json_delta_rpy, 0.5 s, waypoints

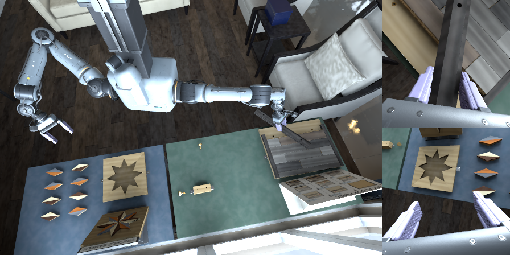R 294 -436 342, 35 45 -82, 56 -80 -20, 94. L 28 839 101, 29 40 -87, 82 -58 1, 47. Base. Camera 626 334 1331, -40 -7 -91, -9 99 -4

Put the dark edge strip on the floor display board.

{"right": {"position": {"x": -0.1, "y": 0.2, "z": -0.1}}, "left": {"position": {"x": -25.5, "y": 64.6, "z": 5.6}, "rotation": {"roll": 0.1, "pitch": -0.1, "yaw": 33.7}, "grip": 0.39}}
